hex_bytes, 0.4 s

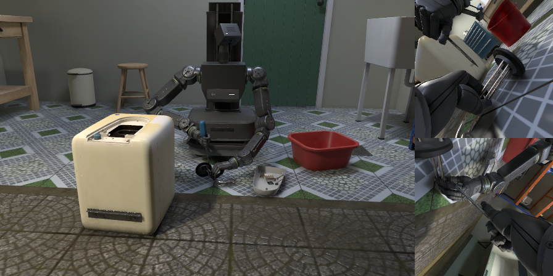R -10 576 1575, 6 27 -96, 99 14 10, 0, tips 54 82 66, 19 39 47, 5 26 51, -8 22 49, -23 31 59. L 36 751 1597, -49 85 -18, 84 52 18, 0, tips 14 -32 103, 17 -47 105, 4 -42 104, -11 -42 101, -23 -47 91. Base. Camera 779, 0 31 95, 100 0 0

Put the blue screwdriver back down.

69277C79C82C88286EFFF8008008008008008008008008008008008008008008007DF75A6EA7F77FE818FFF800800800800800800800800800800800800800800800800800800
